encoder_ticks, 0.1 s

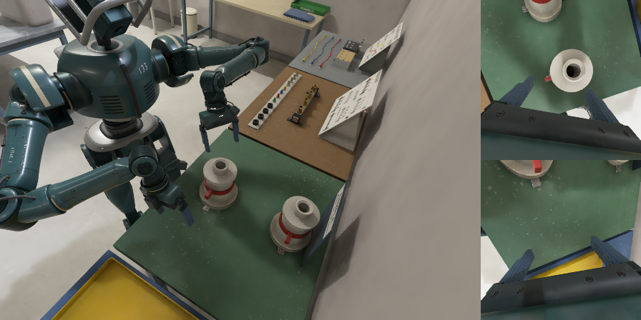R joints 71 33 -68 109 -117 93 -38, 486 -95 161, 32 10 -94, 90 28 34, 110. L joints 107 52 -94 131 -94 84 64, 397 164 233, 33 -4 -94, -24 -97 -4, 100. Torso joints 406. Base. Camera 822 -253 812, -42 53 -74, 69 71 11
2857,2426,1272,3288,711,3111,1611,110,3266,2645,982,3534,976,3006,2782,100,406,0,0,2048

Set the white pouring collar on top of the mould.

2858,2426,1272,3289,712,3112,1611,110,3294,2747,1001,3577,1028,3058,2718,110,406,0,0,2048
